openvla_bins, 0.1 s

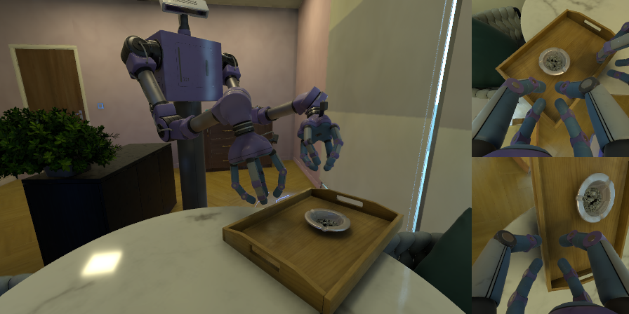R 80 108 622, 29 96 3, -18 9 -98, 49, tips 0 -35 179, 35 0 179, 0 34 179, -35 0 179. L 274 20 692, -7 87 -48, -79 -35 -51, 31, tips 0 25 179, 25 0 179, 0 -25 179, -25 0 179. Camera 1081, -3 -97 -23

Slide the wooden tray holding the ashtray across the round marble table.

128 128 128 128 128 128 65 128 128 128 128 128 128 128 128 128 128 128 128 129 126 130 128 128 128 40 128 128 128 128 128 128 128 128 128 128 128 128
